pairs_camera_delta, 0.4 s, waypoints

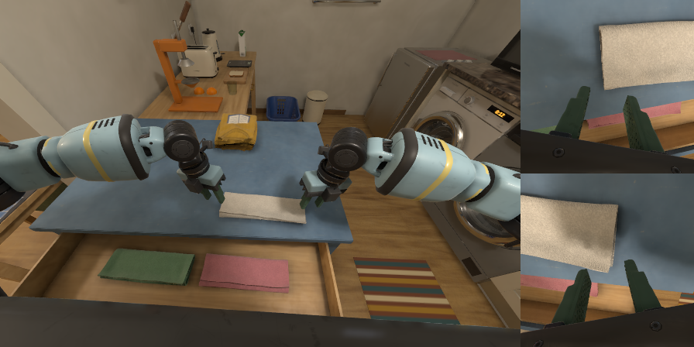R 148 87 520, -15 66 73, 96 -6 26, 40. L -138 70 536, 16 68 72, 92 17 -36, 40. Base. Head 3 48. Camera 1333, 0 -67 -74

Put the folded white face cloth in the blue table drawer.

R: position x=+3 y=-12 z=+8 rotation rx=-2.2 ry=+10.0 rz=+14.0 | L: position x=-2 y=-13 z=+8 rotation rx=-2.1 ry=-9.7 rz=-13.4 | base forward=+0 left=+0 turn_left=+0.0
